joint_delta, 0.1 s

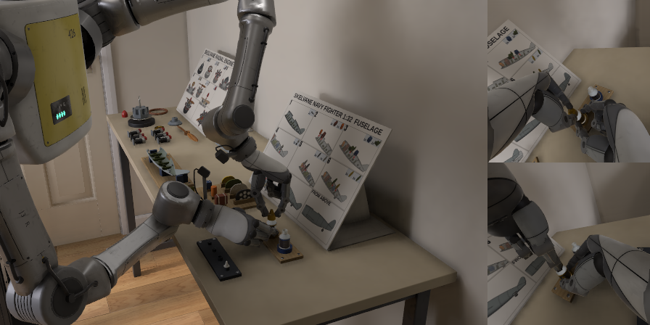R joints 10 4 -66 91 -54 -69 150, 512 109 28, 63 60 -50, 69 -73 0, 9, tips 15 32 134, 17 65 135, 7 49 67, -11 47 60. L joints 105 30 -130 118 -143 57 -40, 519 116 71, 1 0 -100, -100 -4 -1, 5, tips 16 -35 134, 17 -63 135, 7 -49 68, -11 -47 60. Torso joints 789. Base. Camera 562 -901 597, -10 92 -37, 100 10 -2

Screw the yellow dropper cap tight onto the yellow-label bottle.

R502499500495501501501491t502522493i504479492m500499501r500500500 L500501499498500497498495t502496499i500504499m500500500 B500500500
